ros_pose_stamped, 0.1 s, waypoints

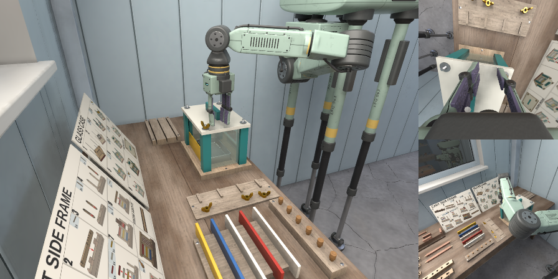R 629 159 939, 0 -1 -100, 99 16 0, 37. Base. Camera 921 868 1252, -31 -84 -45, -94 35 -1
pose: {position: {x: 0.6291, y: 0.1593, z: 0.9389}, orientation: {x: 0.648, y: 0.762, z: -0.002, w: 0.002}}
gripper: {position: 0.0367}
base: {forward: 0.0000, left: 0.0000, turn_left: 0.000}

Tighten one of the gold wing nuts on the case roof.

pose: {position: {x: 0.6466, y: 0.1635, z: 0.9389}, orientation: {x: 0.593, y: 0.805, z: -0.001, w: -0.002}}
gripper: {position: 0.0370}
base: {forward: 0.0001, left: -0.0005, turn_left: 0.000}
